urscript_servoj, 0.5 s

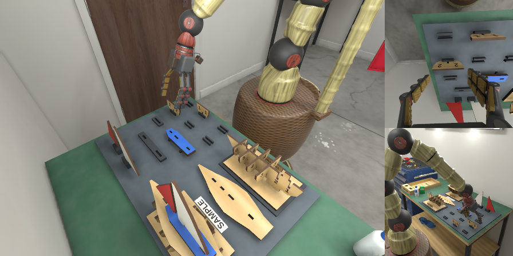R joints 21 -14 33 116 26 26 -49, 497 -124 884, 40 5 -92, -11 99 0, 102. Torso joints 56. Base. Camera 765 501 1361, -36 -63 -69, -85 52 -4
servoj([0.3710, -0.2427, 0.5741, 2.0265, 0.4511, 0.4514, -0.8544])
rq_move(58)
set_torso([0.056])
set_base([0.000, 0.000, 0.0000])

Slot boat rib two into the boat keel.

servoj([0.3747, -0.2280, 0.6259, 2.0182, 0.5125, 0.4014, -0.9244])
set_base([0.000, 0.000, -0.0001])
